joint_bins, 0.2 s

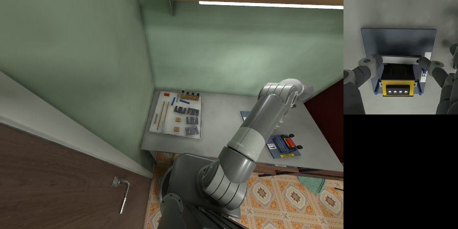R joints 22 67 -33 58 13 75 96, 631 -437 67, 0 0 -100, -99 -17 0, 67, tips 0 -46 176, 30 95 176, 0 44 178, -30 107 171. Torso joints 830. Base. Camera 7 172 835, 52 13 -85, 24 -97 0

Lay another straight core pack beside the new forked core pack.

128 128 128 129 128 127 128 87 128 128 128 128 128 128 128 128 128 128 128 128 128 128 128 128
